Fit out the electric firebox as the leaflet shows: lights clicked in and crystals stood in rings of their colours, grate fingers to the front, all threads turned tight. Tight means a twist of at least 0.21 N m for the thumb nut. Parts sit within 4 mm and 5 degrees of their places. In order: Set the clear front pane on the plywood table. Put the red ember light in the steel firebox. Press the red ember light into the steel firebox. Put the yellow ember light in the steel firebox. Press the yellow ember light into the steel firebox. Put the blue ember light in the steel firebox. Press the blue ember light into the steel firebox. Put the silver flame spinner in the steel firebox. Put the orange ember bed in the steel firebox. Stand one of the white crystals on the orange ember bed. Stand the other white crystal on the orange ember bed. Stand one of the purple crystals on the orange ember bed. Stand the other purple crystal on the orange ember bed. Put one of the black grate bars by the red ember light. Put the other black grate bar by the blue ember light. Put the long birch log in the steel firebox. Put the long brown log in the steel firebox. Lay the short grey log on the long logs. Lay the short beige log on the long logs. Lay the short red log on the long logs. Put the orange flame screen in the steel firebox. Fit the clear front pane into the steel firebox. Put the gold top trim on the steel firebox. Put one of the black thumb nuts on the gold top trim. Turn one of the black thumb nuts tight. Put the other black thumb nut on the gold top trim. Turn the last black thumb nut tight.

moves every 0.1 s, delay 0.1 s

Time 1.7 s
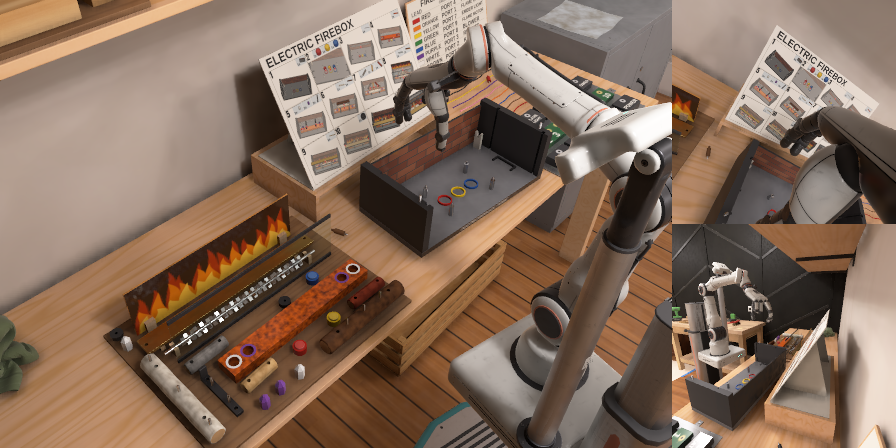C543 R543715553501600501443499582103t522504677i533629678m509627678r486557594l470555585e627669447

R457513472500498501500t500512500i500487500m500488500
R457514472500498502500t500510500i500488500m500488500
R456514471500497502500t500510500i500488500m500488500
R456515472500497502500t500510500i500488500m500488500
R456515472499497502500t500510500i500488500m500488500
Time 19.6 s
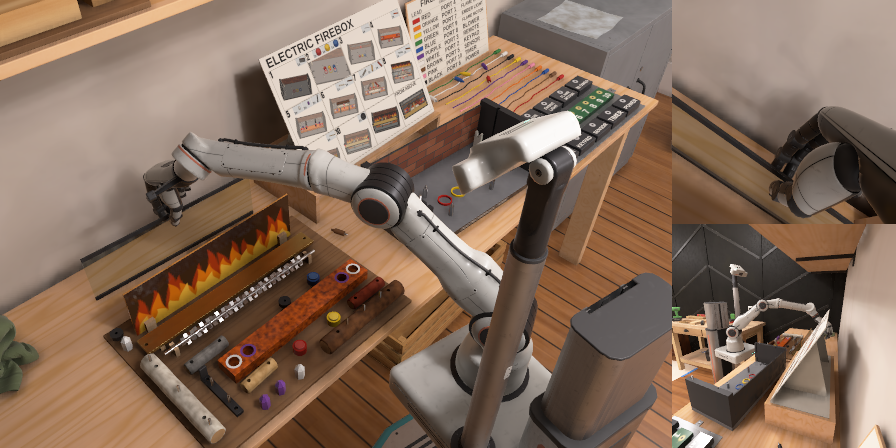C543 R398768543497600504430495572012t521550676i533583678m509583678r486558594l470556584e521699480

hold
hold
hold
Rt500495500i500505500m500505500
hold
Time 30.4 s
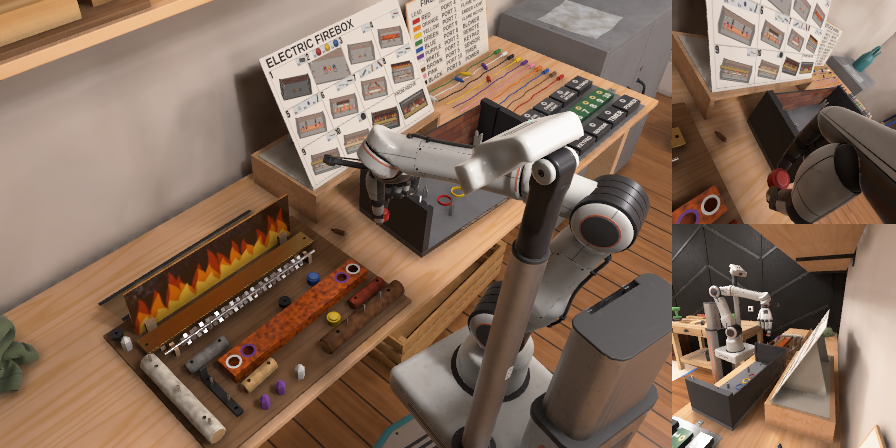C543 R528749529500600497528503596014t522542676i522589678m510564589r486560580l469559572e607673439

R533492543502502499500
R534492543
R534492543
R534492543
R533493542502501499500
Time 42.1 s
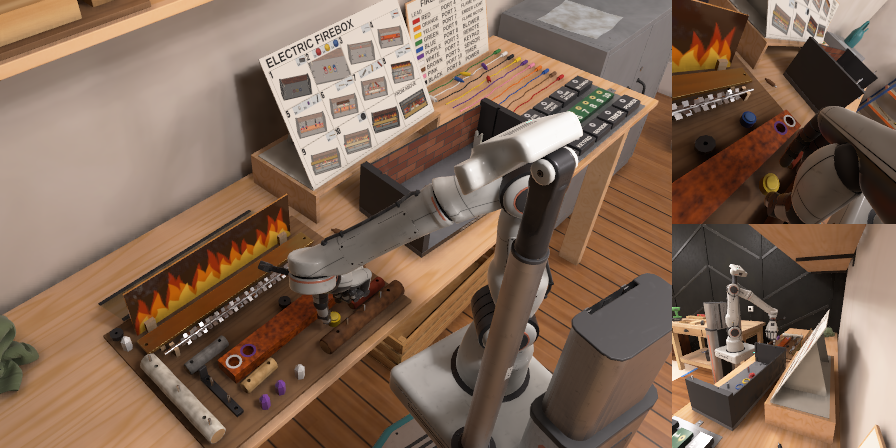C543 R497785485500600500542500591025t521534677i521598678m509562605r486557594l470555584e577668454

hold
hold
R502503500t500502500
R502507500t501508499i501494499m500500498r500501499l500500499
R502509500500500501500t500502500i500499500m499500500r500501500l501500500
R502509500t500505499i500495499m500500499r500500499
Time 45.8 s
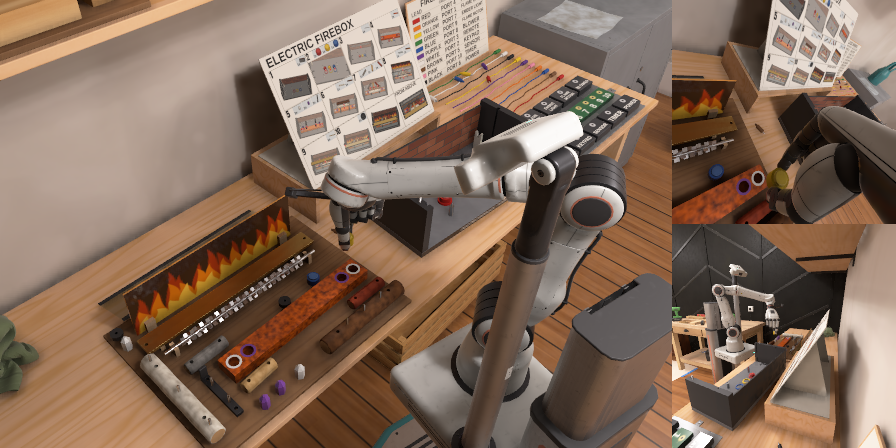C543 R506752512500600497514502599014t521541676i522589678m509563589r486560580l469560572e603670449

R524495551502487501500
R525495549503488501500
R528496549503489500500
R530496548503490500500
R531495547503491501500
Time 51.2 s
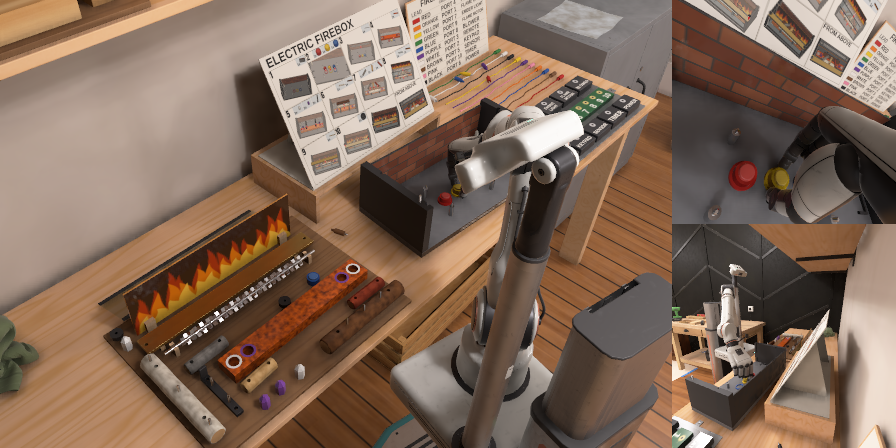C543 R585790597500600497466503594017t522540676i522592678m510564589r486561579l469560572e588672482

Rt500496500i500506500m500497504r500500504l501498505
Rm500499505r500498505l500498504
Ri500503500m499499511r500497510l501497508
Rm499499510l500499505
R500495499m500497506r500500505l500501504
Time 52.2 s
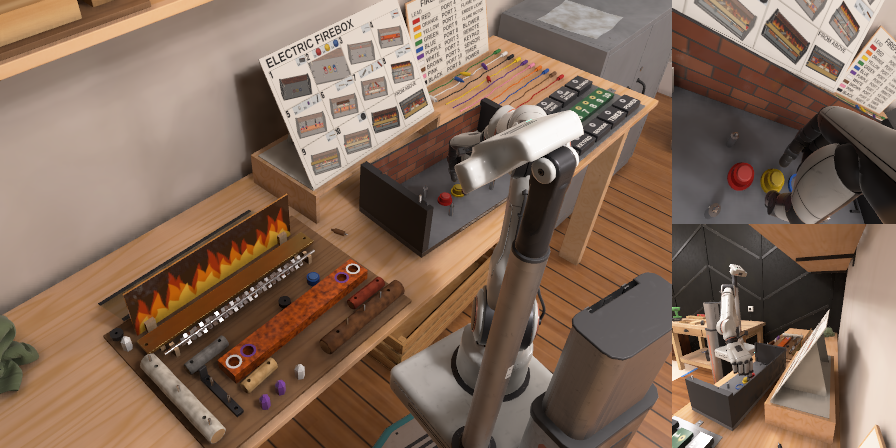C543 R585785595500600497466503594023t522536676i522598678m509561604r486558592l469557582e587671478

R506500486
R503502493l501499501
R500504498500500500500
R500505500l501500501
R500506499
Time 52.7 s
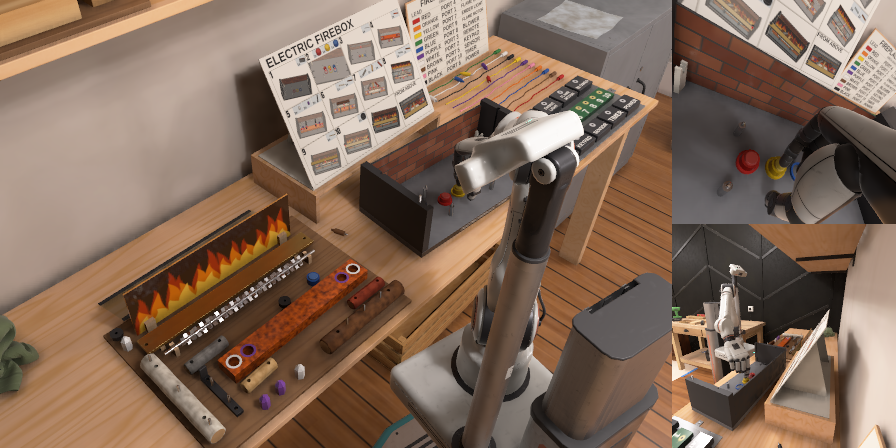C543 R588785590500600499466501594023t522536676i522598678m509562605r486557593l470555584e587670473

R500508499
R500510499
R500511498i499501500
R501512497
hold
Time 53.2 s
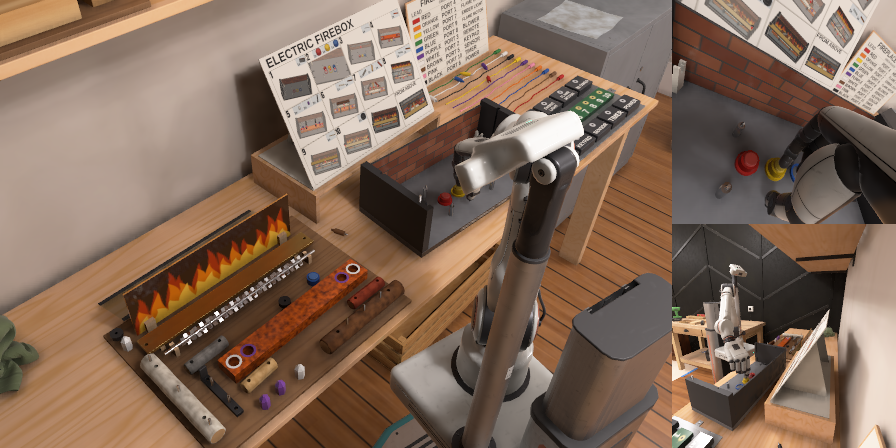C543 R588786591500600501466499594022t522536676i522596677m509562605r486557593l470555585e587670473

R500507497i499503501
R500500497
R500497498
R500497499
hold
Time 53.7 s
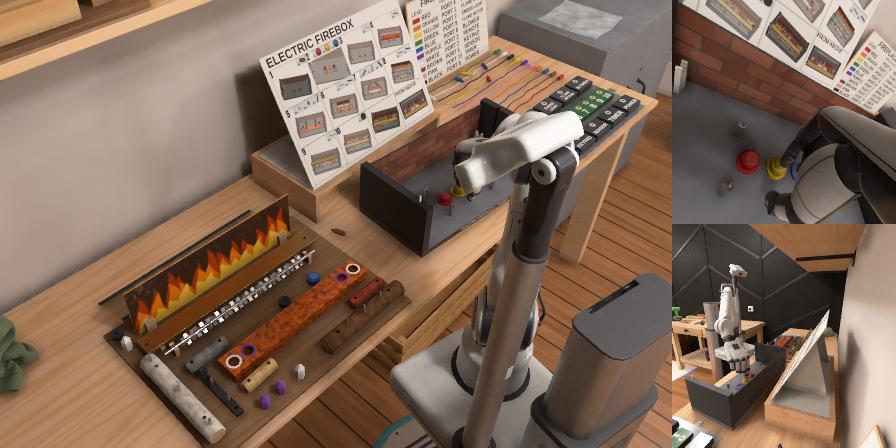C543 R588785590500600500466500594023t521536676i521599678m509562606r486557593l470555585e587670473

Ri500499500
hold
R500491500t500499500i501500500
R500476500i500501500
R498461499
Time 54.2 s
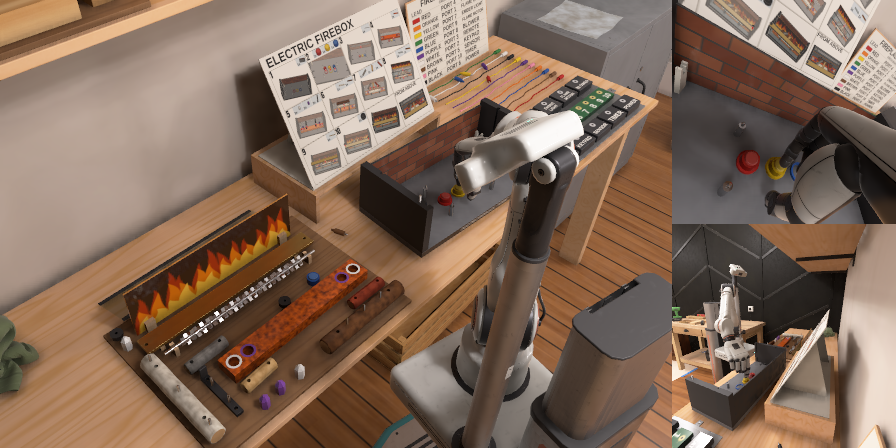C543 R588784590500600499466501594023t521536676i521598678m509562606r486557593l470555585e587670472

R496452497
R491450493500502500500
R484452488500504500500
R475458482499505500500
R468467477499506500500
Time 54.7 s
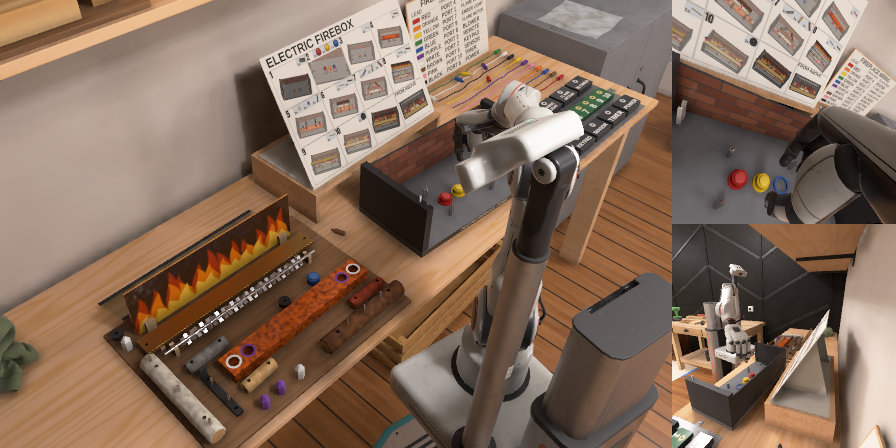C543 R584760587500600500469500595024t521535676i522599678m509562606r486557593l470556585e584668459

R462477473499508500500
R458486470500509500500
R457494469500509500500
R457499469499508501500
R456501470499508501500
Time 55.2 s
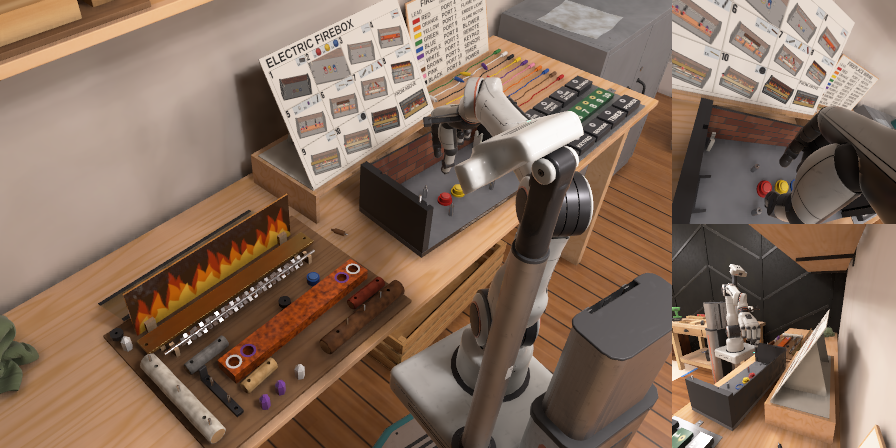C543 R563749572501600501484500599024t521535676i521599678m509562606r486557593l470556585e586669439

R456502470499509501500
R457502469499509501500
R456502468498509501500
R455502468498509500500
R456502469498509500500
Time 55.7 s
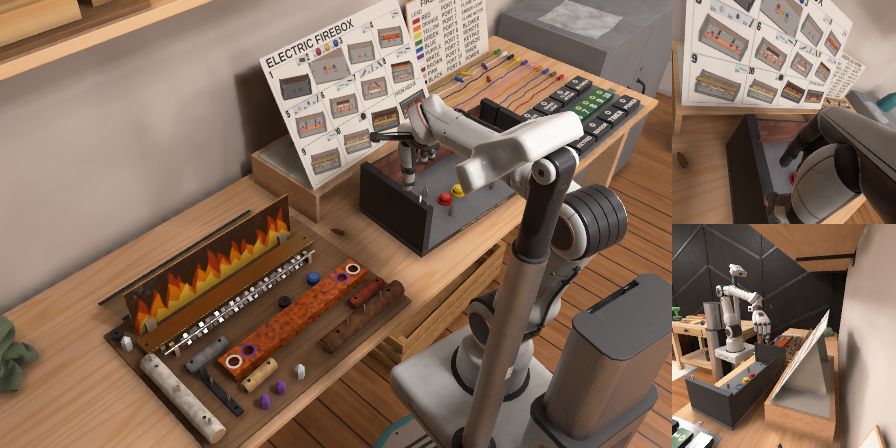C543 R540749555500600501502499600024t521535676i521599678m509562606r486557593l470556585e596671433

R456502470498509501500
R457503470498508501500
R457504469498508500500
R456503469498509500500
R456505469497509501500
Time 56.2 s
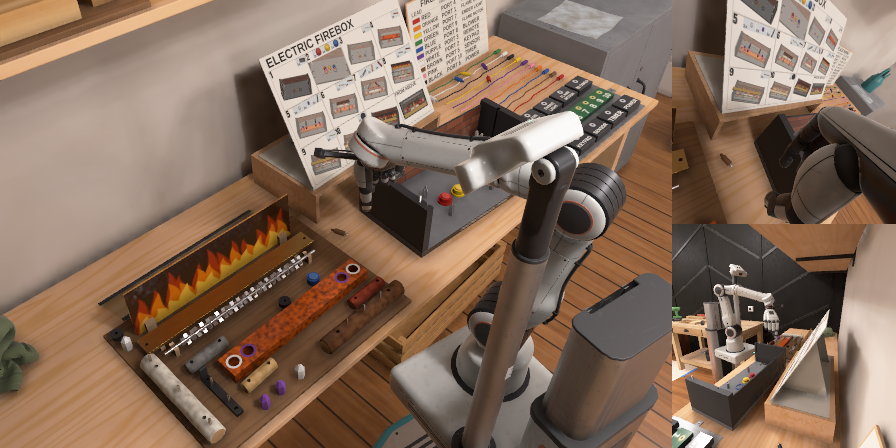C543 R516750539500600502519498598024t521535676i521599678m509562606r486557593l470556585e598670445

R458509469497509501500
R459516470497508500500
R461525472497508500500
R468534477498507500500
R475543482498505501500
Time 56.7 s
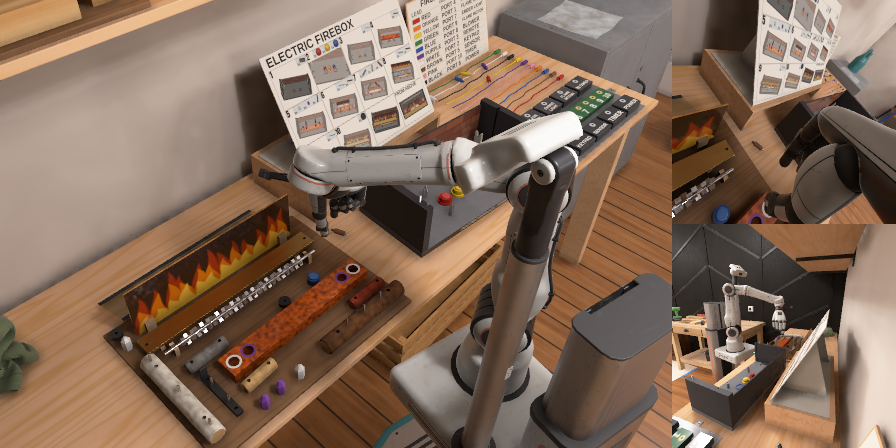C543 R494756522500600502536498593024t521535676i521599678m509562606r486557593l470556585e581668456

R484546487498503501500
R491546493498502501500
R497542496
R500534499
R501522500
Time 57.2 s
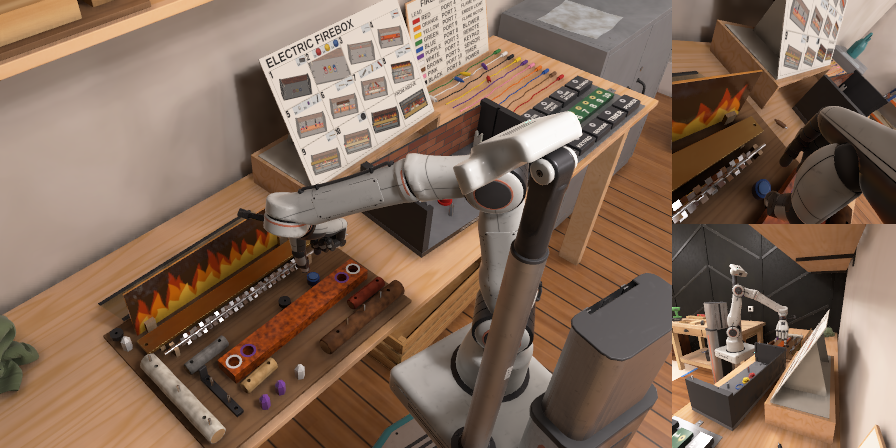C543 R485779516500600501542499591024t521535676i521599678m509562606r486557593l470556585e565670459

R502510500
hold
hold
hold
hold
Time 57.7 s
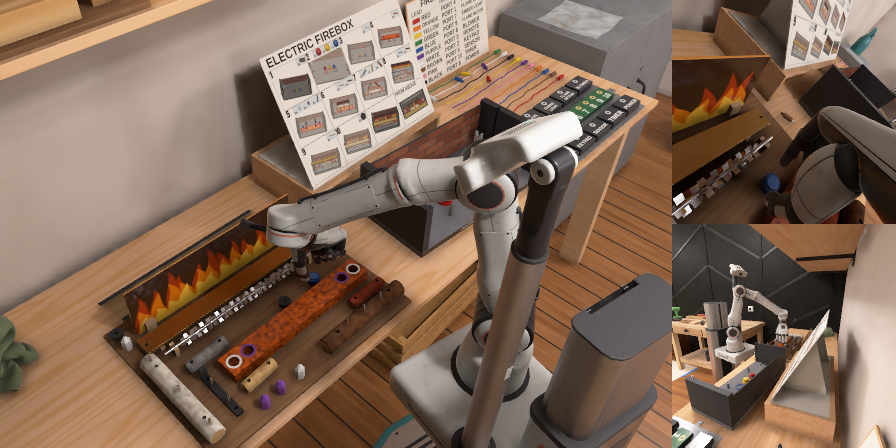C543 R485785516500600500542500591024t521535676i521599678m509562606r486557593l470556585e563671460

R502500501
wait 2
R502499500
hold
Rt500502500i500498500
R501503500t500505499i500494499m500500499l500500499
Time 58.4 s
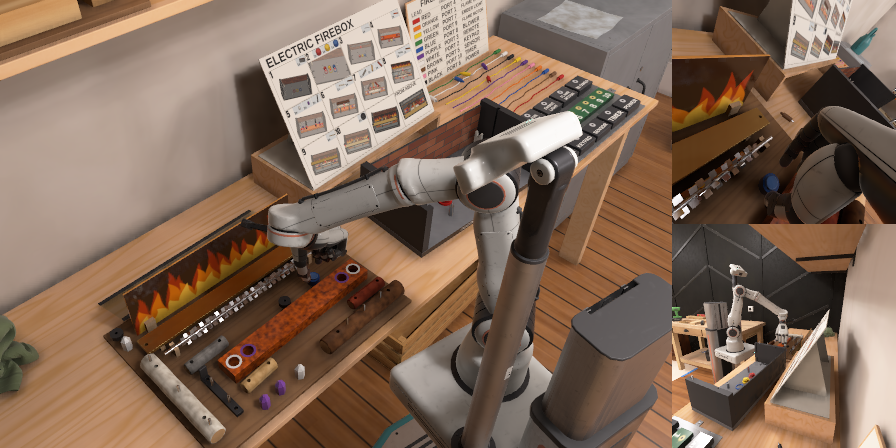C543 R485785516500600500542500591024t521535676i521599678m509562606r486557593l470556585e563670460

R501507500t500501500i500498500m499500500l500499500
R501509500t500506499i500493498m500500499r500501499l500500499
R502508500t500499501i500501500m500500501r500500501l500500501
R502508500r500500501
R501508500t500497501m500500501r500500501
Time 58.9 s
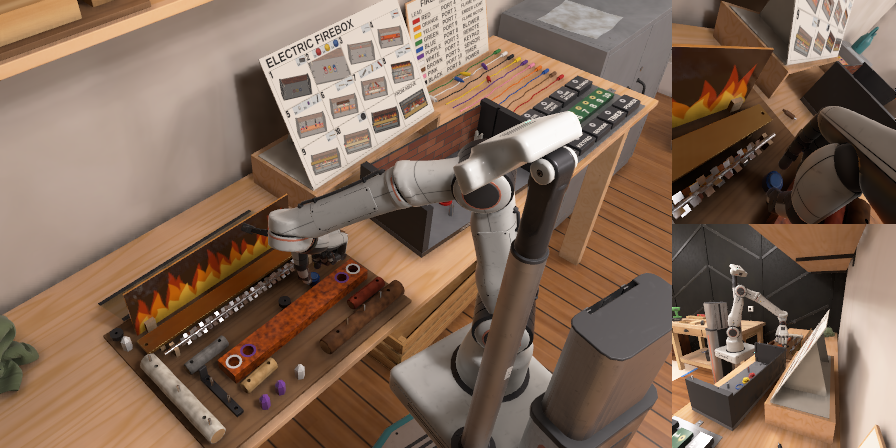C543 R485789516500600500542500591017t522540676i522593677m509562605r486557593l470555584e561671461

R501508500
R501507500t500499500
R501505501
hold
R501499500
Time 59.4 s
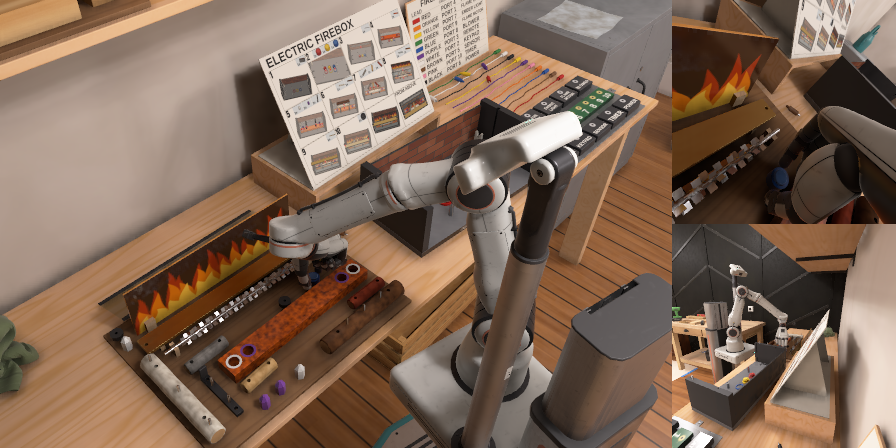C543 R485793516500600500542500591021t521537677i522596678m509562606r486557594l469555585e559672461

hold
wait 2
Rt500505500i499497500
hold
Rt500505500i500496500
Rt500505500i500496500
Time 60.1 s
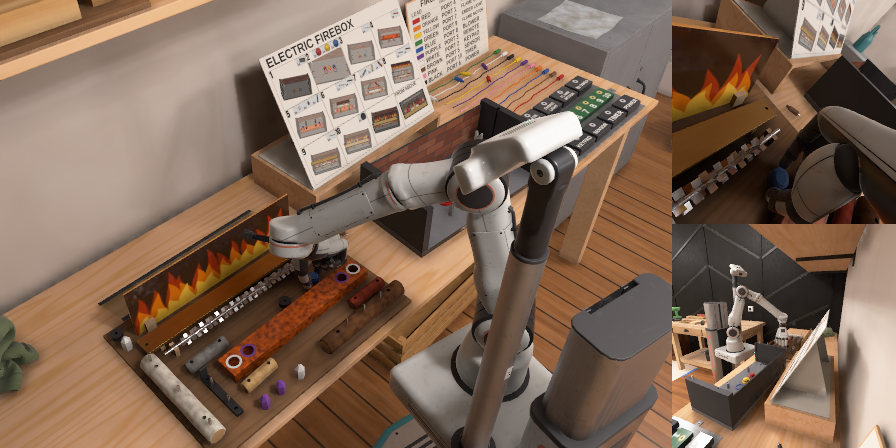C543 R485793516500600500542500591016t521541677i521594678m509562606r486557594l469555585e559672461

Ri500496500
Rt500501500i500499500
Rt500505498i501495498m500500498r500500498l501500498
Rt500509497i501491497m500499495r500500496l501501496
R501496500t501511497i501490497r500500496
R501490500m500500495r500500496l501501496
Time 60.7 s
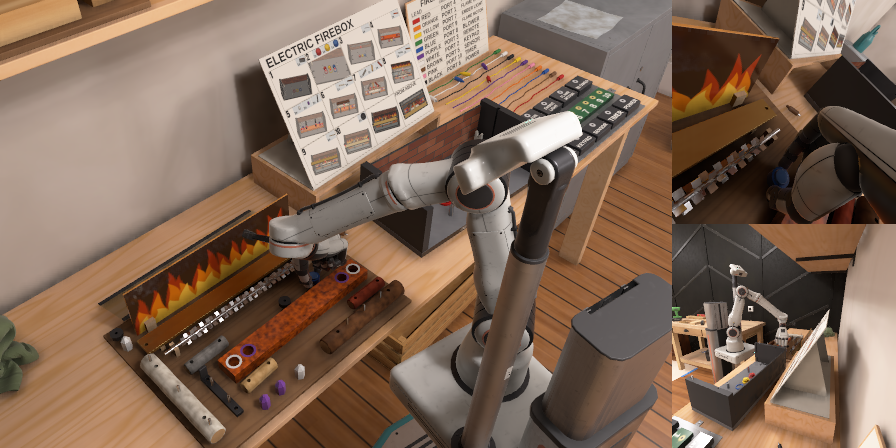C543 R485793516500600500542500591012t521543676i522592677m509561602r486557591l470556582e559672461

R501482500m500500495r500500496l501501496
R502476500r500500496
R502467501m500500496r500501496l500501497
R502458502m500500496r500501496l500501497
R505452504
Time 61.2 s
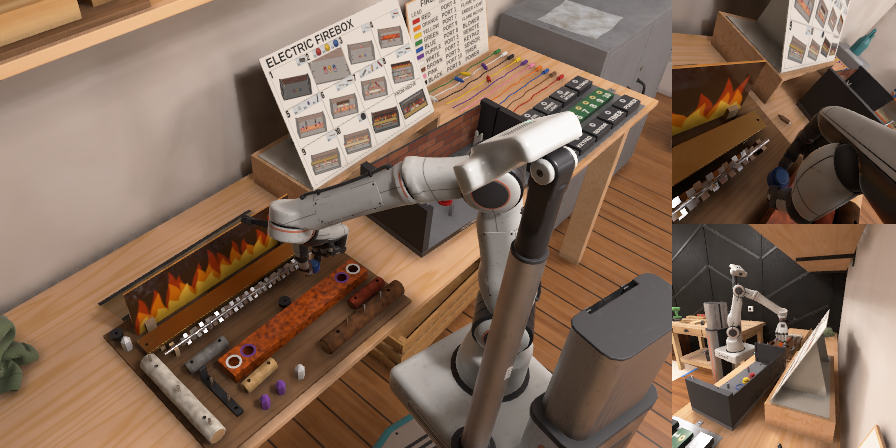C543 R486780516499600500542500591012t522543676i522592677m510561596r486557585l470558577e565670460

R510449508500498500500m500500496r499501496l500501497
R518453513500496499500
R525458519500495499500m500501497r499501497l500501497
R531466525500494500500m500502498r500502498
R537476529500493500500
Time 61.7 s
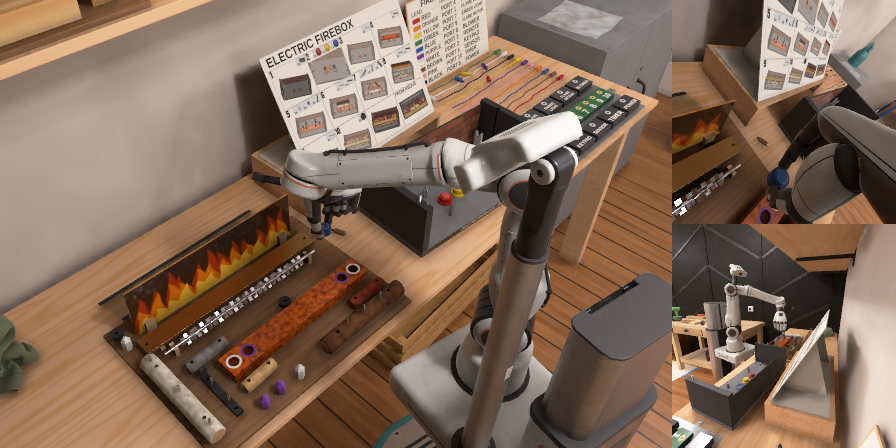C543 R494755523499600500536500593012t522543676i521592677m510562590r486558580l469559573e580668456

R541484532500492499500
R541491532501492499500
R542495533501492500500
R543497533502492500500
R542497533502493500500
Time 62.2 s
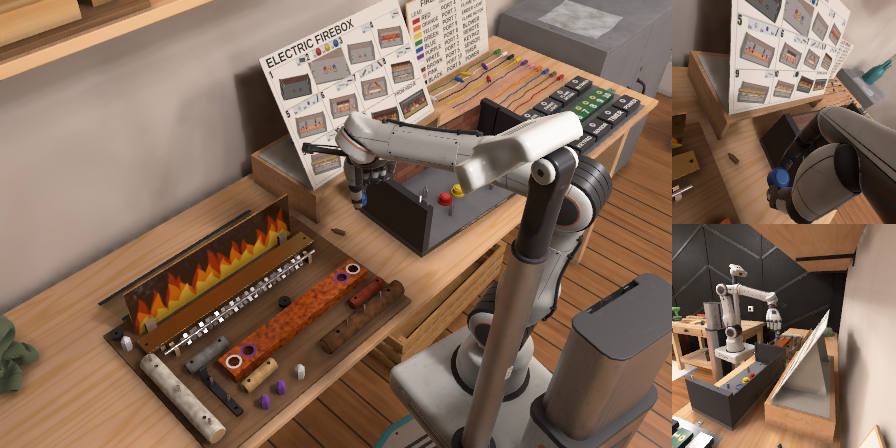C543 R516749541499600498521502598013t522543676i521592677m510563590r486560580l469559572e594669447

R543497533502492499500
R543497533502492499500
R542498533502492500500
R542498534502492500500
R543497534502492499500
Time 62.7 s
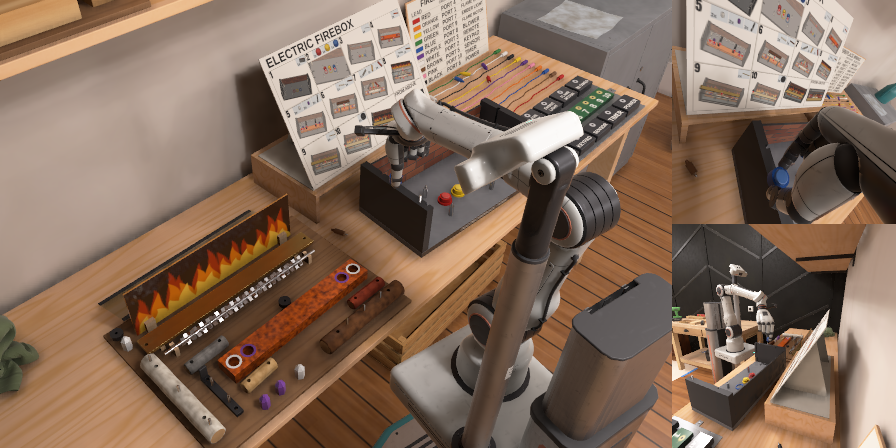C543 R538748559500600499504501600013t522543676i521592677m510563590r486560580l469559572e594670438

R543497534501493499500
R543497534501493500500
R542498533502492500500
R542498533502492499500
R542498533501493499500
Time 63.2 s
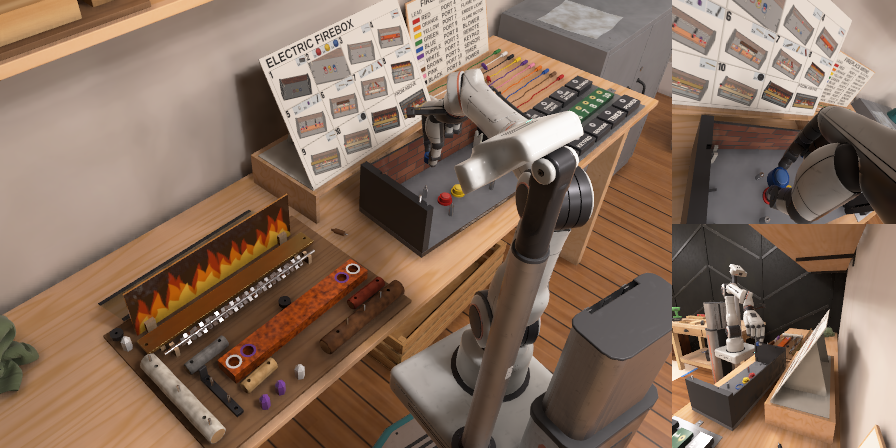C543 R561746578500600499488501599013t522543676i521592677m510563590r486560580l469559572e586669444

R543498534501492500500
R541501533501492500500
R541506533502493500500
R538515530501493500500
R535525528501493500500
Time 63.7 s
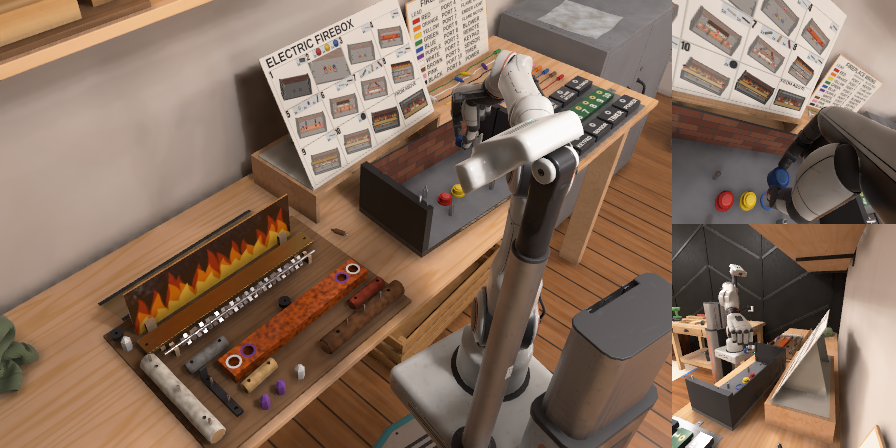C543 R583748596500600499473501596013t522543676i521592677m510563590r486560580l469559572e584668463

R528535522501495500500
R521544515501497499500
R513548509501498499500
R505548504
R502544501
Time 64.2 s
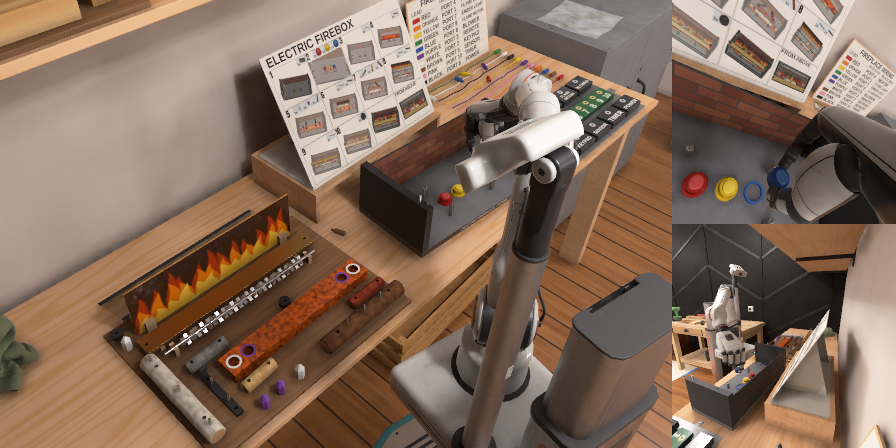C543 R596769606500600499465501594013t522543676i521592677m510563590r486560580l469559572e589672481

R500535499
R499526498
R498522498501500500500
R498517498
hold
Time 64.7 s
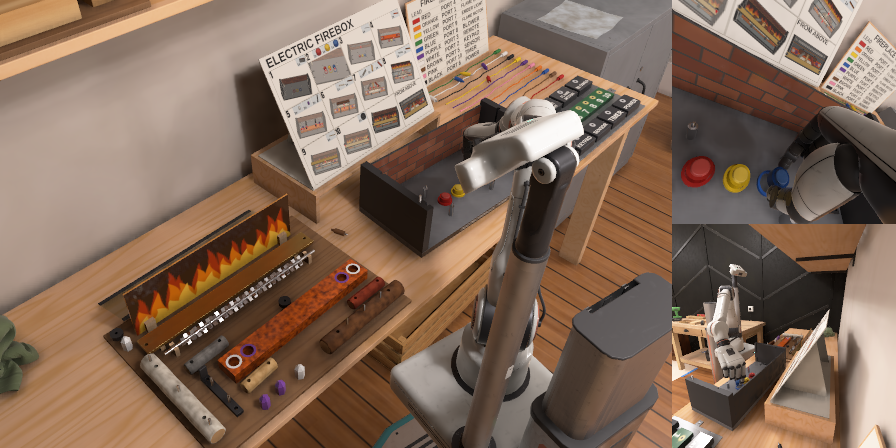C543 R596786606500600499465501594013t522543676i521592677m510563590r486560580l469559572e591675488

R500500499
hold
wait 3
R498499498
hold
hold
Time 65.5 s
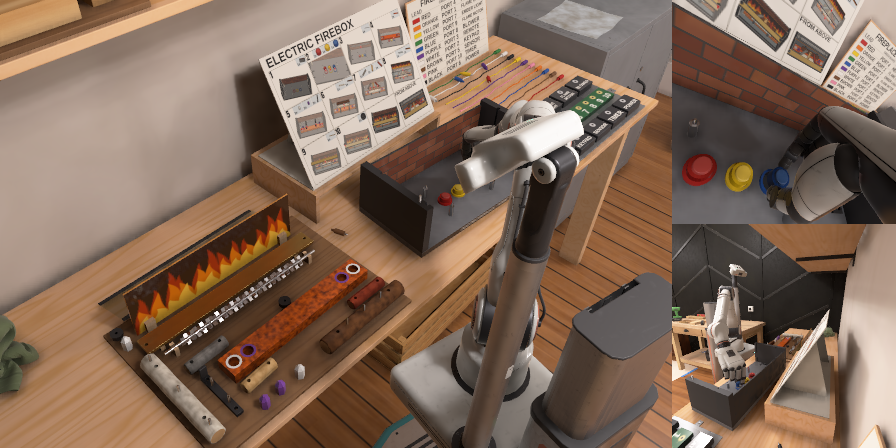C543 R596787606500600499465501594013t522543676i521592677m510563590r486560580l469559572e591675488

hold
hold
R500501499499500500500
R499503499
R499503499499500500500
R500503499499500500500
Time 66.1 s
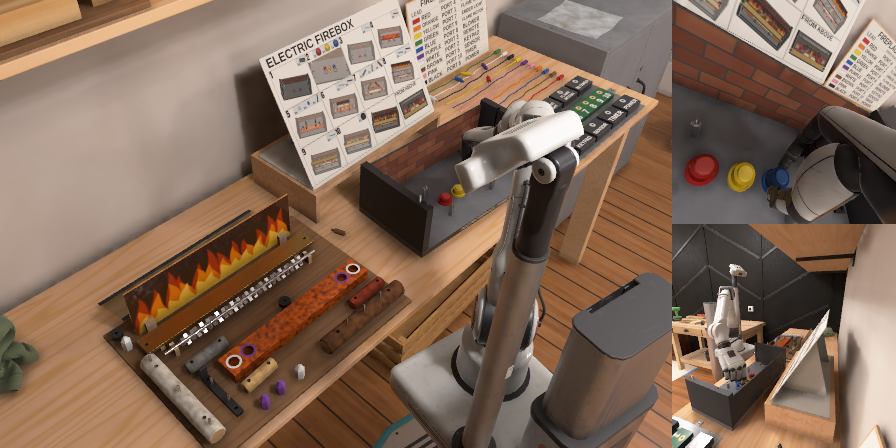C543 R595788606500600498465502594013t522543676i521592677m510563590r486560580l469559572e591675489

R500503499
R500503499
R500503499
R500502499
R499502499
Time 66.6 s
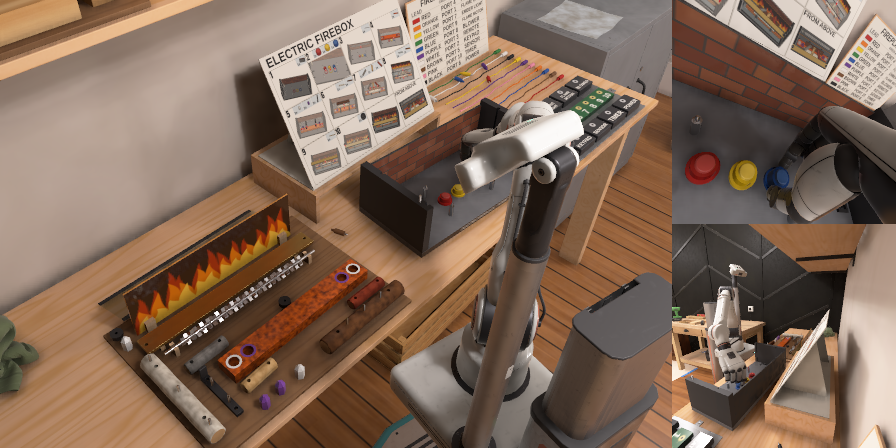C543 R595790606500600498465502594013t521543676i521592677m510563590r486560580l469559572e591676490

R499501499
hold
hold
Rt500505499i501495499
Rt500499500i500499500
Ri500501500
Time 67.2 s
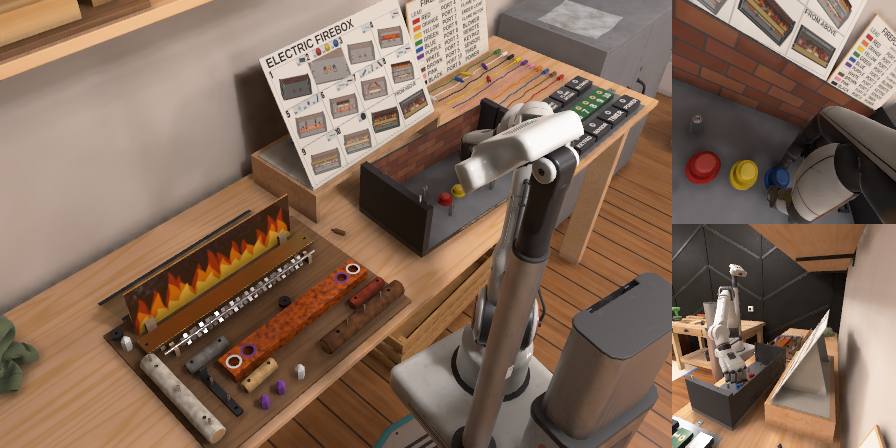C543 R595790606500600498465502594013t521543676i521592677m510563590r486560580l469559572e591676490

Rt500498500i500502500
Rt500498500i500502500
Rt500497500i500503500
Rt500496500m500499502r500499502l500499502
Rt500496500m500499508r500496504
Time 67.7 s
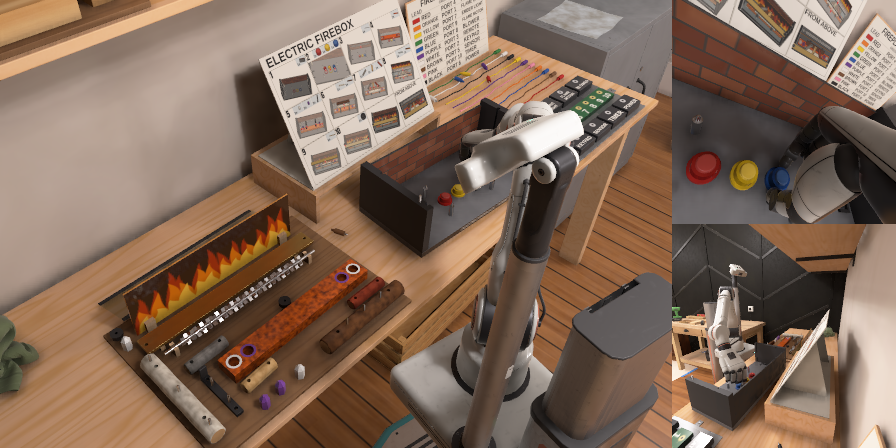C543 R595790606500600498465502594019t521539676i521595678m510563590r486560580l469559572e591676490

Ri500501500m499498510r500498509l501497507
Rm499499510r500499506l501498505
R500495499i500501500m499500507r500500504l501497505
R500488499m500501505r500500503l501499506
R501485496
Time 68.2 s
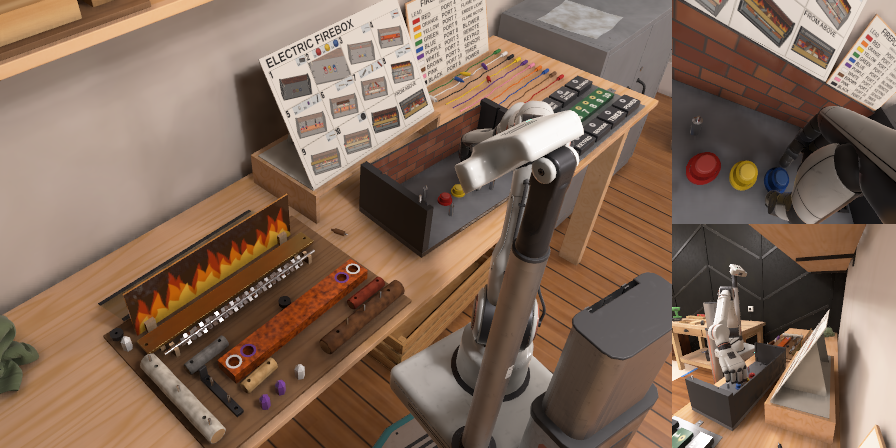C543 R595789606500600498465502594022t521536676i522598678m509561602r486557588l470555579e591675490

R504488490m500501502r500500503
R506492485m500500502r500500503
R506496483501500501500r500500503l500500501
R505499486
R503502493
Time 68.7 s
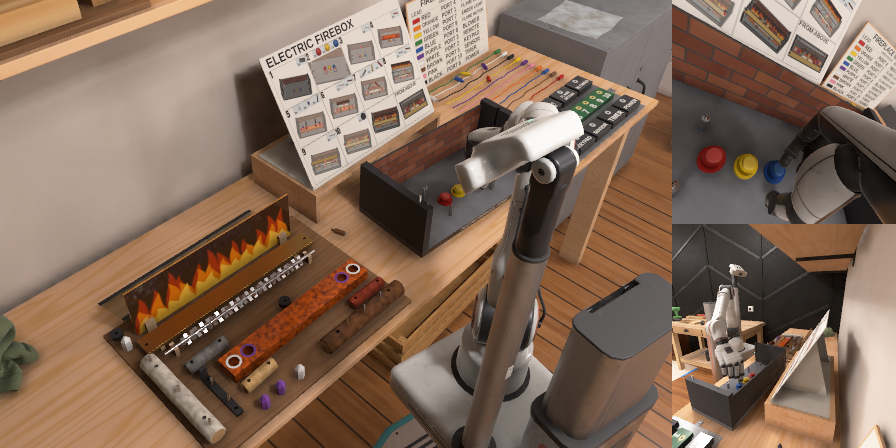C543 R598785599500600499465501594022t521536676i522598678m509561605r486557593l470555584e591673483

R500504499
R500505500
R500506499
R500508498
R500510498i499501501
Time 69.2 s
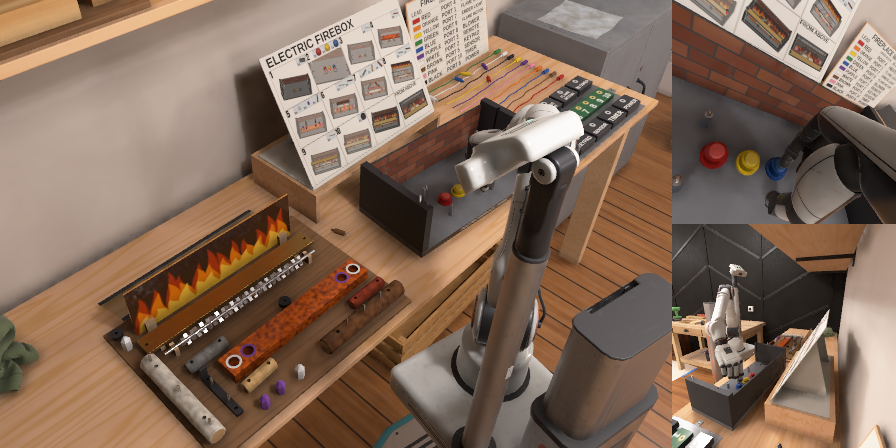C543 R598785599499600500465500594022t521536676i522597677m509561605r486557593l470555585e591673483

R500512498
R500512498
hold
R500508497i499503502
R500501497i499504502
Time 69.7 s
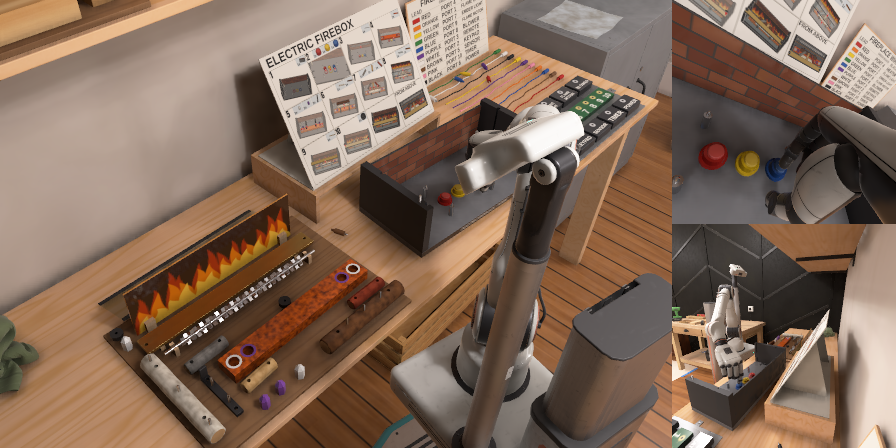C543 R598786599498600501465498594021t521536676i521595677m509561605r486557593l470555585e591673483

R500498498i499504502
R500498499
hold
Ri500501499
Ri500499499
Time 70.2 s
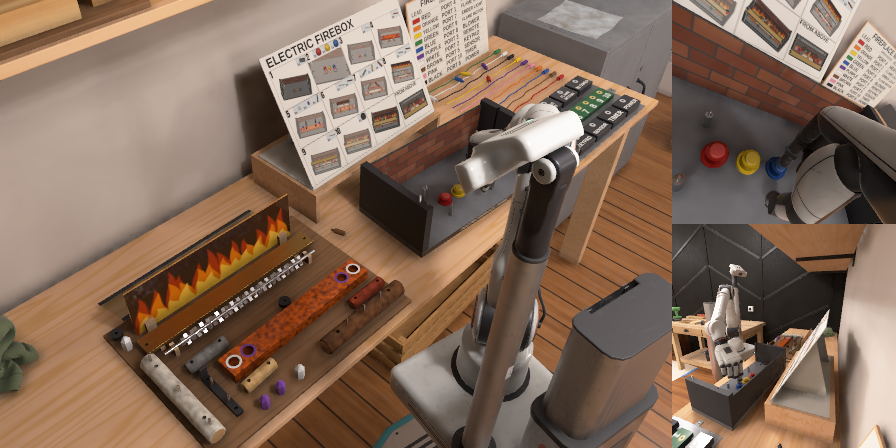C543 R598785599499600499465501594023t521536676i521599679m509561605r486557593l470555585e591673482

R499491499t500498500i500500499
R499476499i500500499
R498461499
R496452498
R490450497
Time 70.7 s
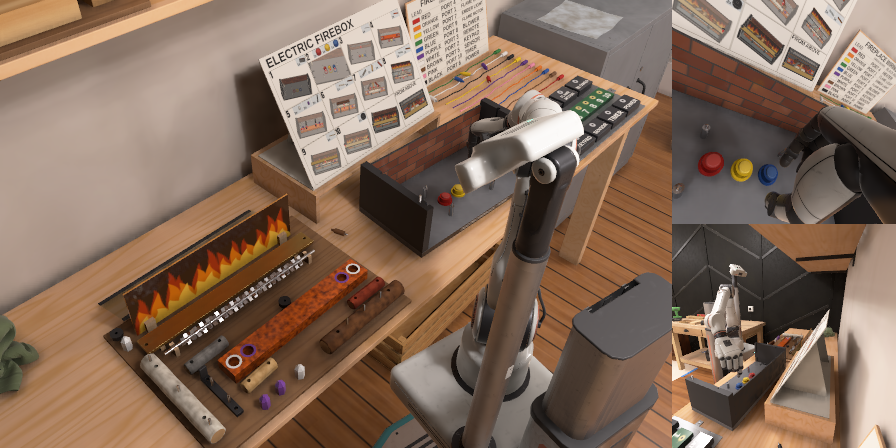C543 R597773599499600499465501594025t521534676i521599678m509562606r486557593l470555585e590671478

R482451494501500500500
R472457491
R462464488501500501500
R456477486502499501500
R451485484502499501500
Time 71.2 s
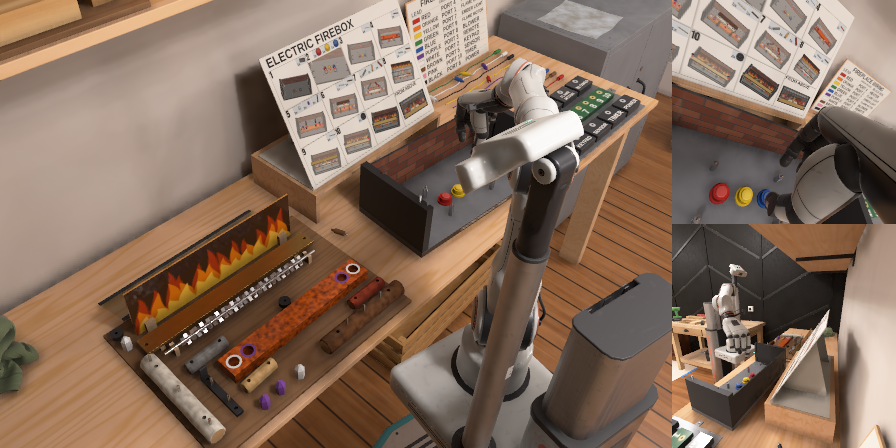C543 R583751594499600502466498594025t521534676i521599678m509562606r486557593l470555585e585669465

R450493484502500501500
R450498483502500502500
R449500482503499502500
R450500481503499502500
R451501479502499502500
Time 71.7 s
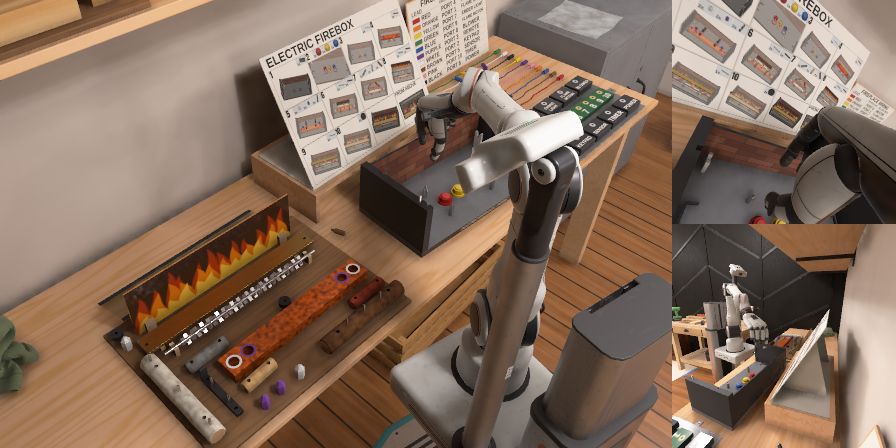C543 R555748585498600507465493593025t521534676i521599678m509562606r486557593l470555585e584668452

R452501478502498502500
R453501476503498502500
R453500474503497502500
R454500473502497502500
R454501473502497502500
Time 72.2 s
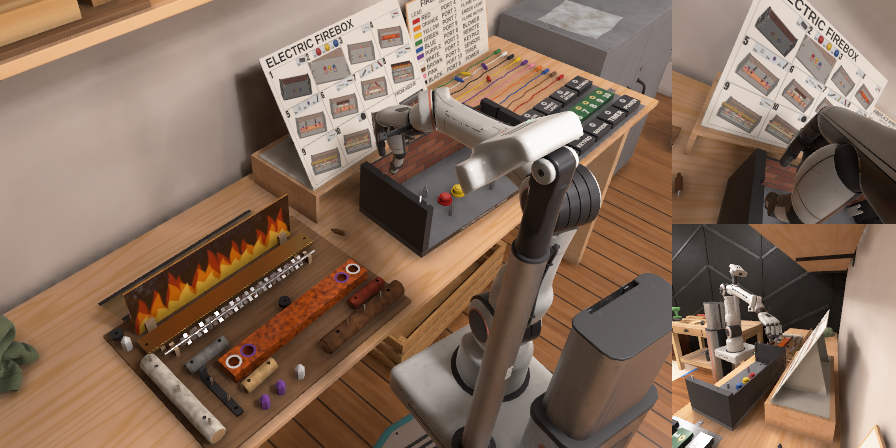C543 R529748572496599512462487592025t521534676i521599678m509562606r486557593l470555585e588669444

R456501472502497502500
R456500470502497503500
R455501469502496503500
R457501469502496502500
R457501468501496502500
